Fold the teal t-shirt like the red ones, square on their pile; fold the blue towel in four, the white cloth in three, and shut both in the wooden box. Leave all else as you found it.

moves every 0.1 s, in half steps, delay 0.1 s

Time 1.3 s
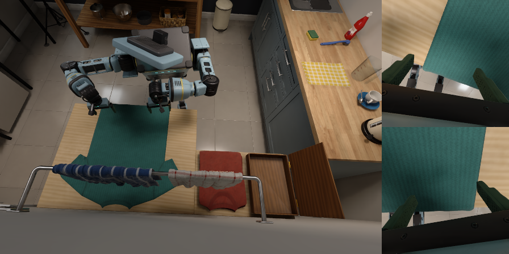C565 R373757392500600500401500484110e324722446 L463749393501600500401501484110e537704411

hold
R502490496497500500500 L509492498497500500500
R501476489492502500500 L523478493493498498500
R502464482487502498500 L536468489489496497500
R504456478486502499500 L545462487487496495500
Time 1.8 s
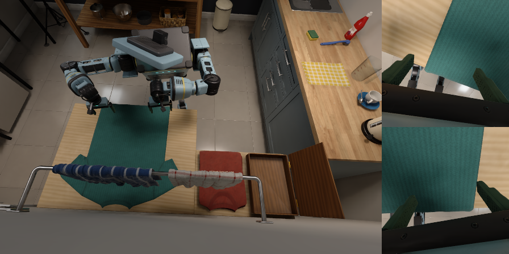C565 R373754390500600496401500485110e324721446 L466746392502600497401501483110e539703412

R503450473483504499500 L549456485486496496500
R501446472482504498500 L552452483485494495500
R501442472480504499500 L556448482483494494500
R503438470479504500500 L560444480482494495500
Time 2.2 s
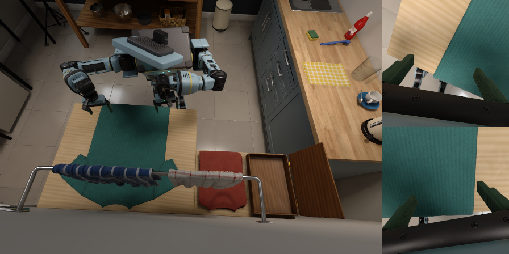C565 R374744385501599486401499487110e324720444 L475737389505599487402502480110e547697415

R503436468477504499500 L565442479482494495500e544464530
R503432465477504499500 L568440479481494493500
R503430465477504499500 L568438479481494493500
R503428465476504497500 L569436478479492495500
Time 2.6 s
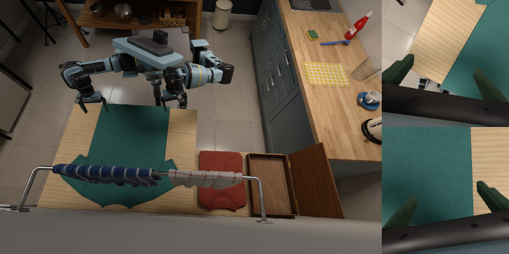C565 R374728377501595468400498491110e326716441 L490723384510595472403503474110e556690421

R503428465476504497500e511476485 L569436478479492495500
R503426465475504499500e509476486 L570436479479494492500
R503426465475504499500e512476484 L570436479479494492500
R503430465476504497500e512478484 L568438479481492493500
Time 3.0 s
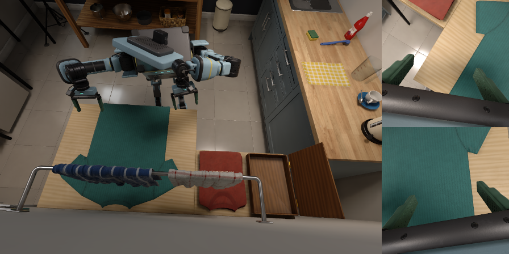C565 R375714370501588453400498494110e328712437 L504711380515590460405503470110e565685428

R503430465477504499500e514478482 L568438479481492493500
R503432468477504499500e513476485 L563438480481494493500
R503436470477504499500 L562444482482494495500
R501438472479504498500 L559446482482494495500
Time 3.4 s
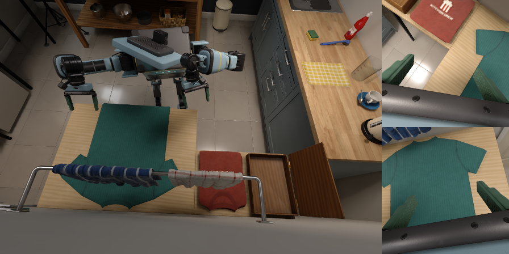C565 R376698362501578437400499498110e331707433 L520696375522582447407502464110e571681435

R503442473480504499500e517488477 L555450483482494495500
R503448476483504499500 L549454485485496495500
R501454477486502499500 L545458487487496495500
R501458480486502499500 L539462489489496497500
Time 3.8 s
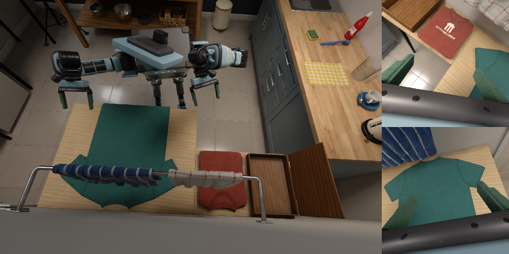C565 R376685356499569427400500500110e334704429 L531685372527574438408501461110e576680440

R499472487489502499500 L526476493492496497500
R500488494 L511490498
L501498499
R500500500
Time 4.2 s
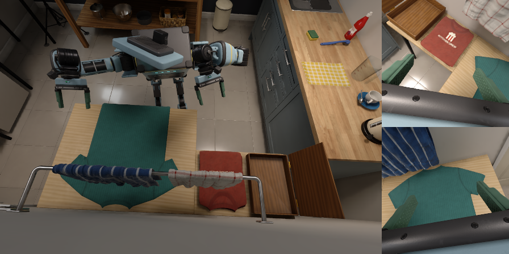C565 R376680354499564423400500501110e336702428 L536681370529571436409500459110e577680442

hold
R500508500506500500500 L506508495504502502500
R500522497511498501500 L512518486508506503500
R500536494517496501500 L521528476513508505500e509512498
R499544496523496501500 L525534472517510506500
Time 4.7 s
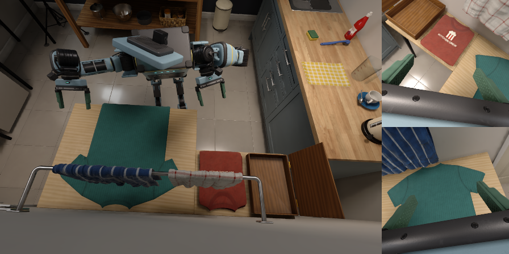C565 R376682354499567426400500501110e336702427 L537683369527573437408501461110e578681442

R497550497525496501500 L530538470519512507500
R499554496525496501500 L533542468522512507500
R499556496528494501500 L534544463524512505500
R499556496531494502500 L534546463524512505500
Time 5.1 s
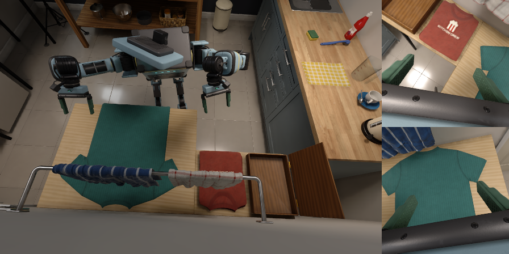C565 R376693353501579439400499498110e337704425 L543690362519582446405501468110e580685440

R496556496531494502500 L534546463522514507500
R499556496528496501500 L536544465522514507500
R499552496525496501500e506502492 L534540466521512505500
R497548497525496501500 L528538469519510507500
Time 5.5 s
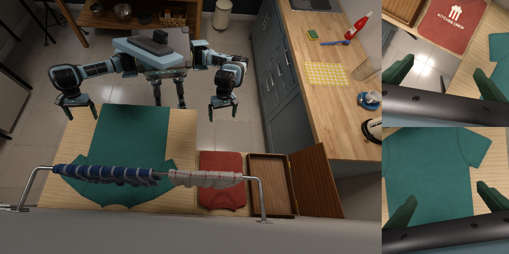C565 R375705352502591458400499493110e339705422 L551700354510591460402501478110e578690434

R496540498523496501500 L525532474517508506500
R499536499520496501500 L524528479514508504500
R500524500511498501500 L516518485510506502500
R500510500
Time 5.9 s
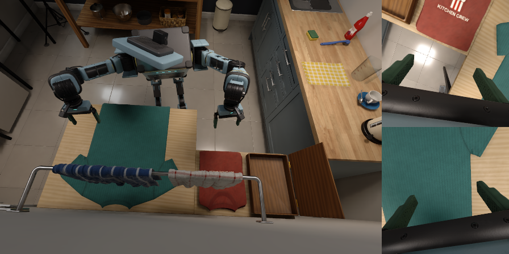C565 R375714352503597474401500490110e341706419 L556707349504596472401499485110e573692429

hold
R500500500500500500500
R500500500500500500497 L500500500
R507504496500502500500 L493510504501502499500
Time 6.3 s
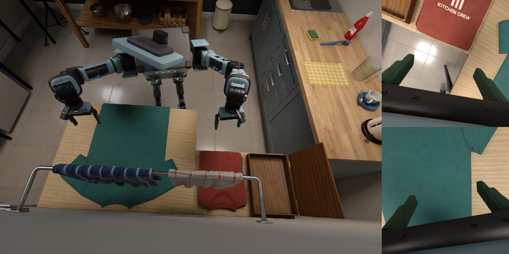C565 R375716352503597476401500490110e341706419 L557708348503597474401499486110e571693428

R516512491499506501494 L482524510503506500494
R526518487499510501500 L475536517503508500500e524514508
R532520485497512500495 L469542520503510500491
R535522482496514501500 L463548525504510499500
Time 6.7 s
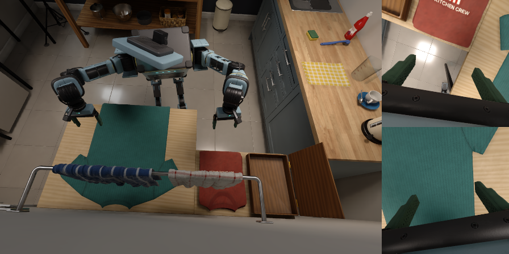C565 R378718350501597475400500494103e342707417 L554713350502597476400500490104e574695429

R536526481496514501495 L458550528506512500496
R541528479496514501500 L455552530506514500500
R542530478496516501494 L453554532507514499495
R544532477494518503500 L449556536507514499500
